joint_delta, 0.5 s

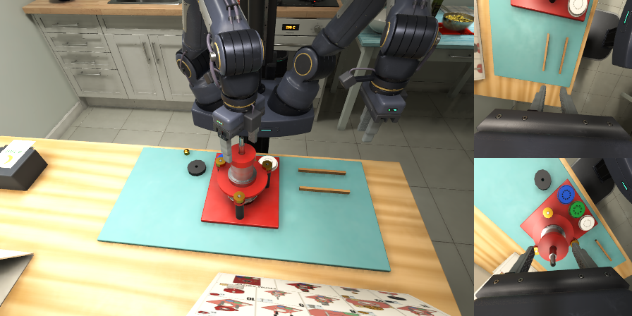R joints -52 43 -34 74 4 77 149, 484 4 1068, 0 0 -100, -81 59 0, 76. L joints 43 11 48 98 -29 78 -73, 408 297 1070, 0 0 -100, -100 -9 0, 28. Torso joints 513. Base. Camera 912 59 1495, -67 -10 -73, -12 99 -3

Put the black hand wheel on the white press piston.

R513339493721415407309497 L500501500499500500500500 B500500500
